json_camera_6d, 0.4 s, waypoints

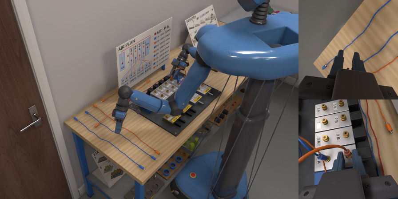R 165 -163 2014, -47 88 6, -76 -44 48, 21. L -171 169 1561, -20 92 33, 10 -32 94, 23. Base. Camera 1279, 2 -75 -66
{"right": {"position": [0.165, -0.163, 2.014], "rotation": [-0.447, -0.179, -0.876, -0.760, -0.440, 0.478], "gripper": 0.021}, "left": {"position": [-0.171, 0.169, 1.561], "rotation": [-0.975, -0.220, 0.035, 0.105, -0.315, 0.943], "gripper": 0.023}, "base": [0.000, 0.000, 0.000]}

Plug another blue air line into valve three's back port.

{"right": {"position": [0.169, -0.172, 2.013], "rotation": [-0.447, -0.179, -0.876, -0.761, -0.438, 0.478], "gripper": 0.024}, "left": {"position": [-0.171, 0.169, 1.561], "rotation": [-0.974, -0.222, 0.035, 0.106, -0.317, 0.943], "gripper": 0.023}, "base": [0.000, 0.000, 0.000]}
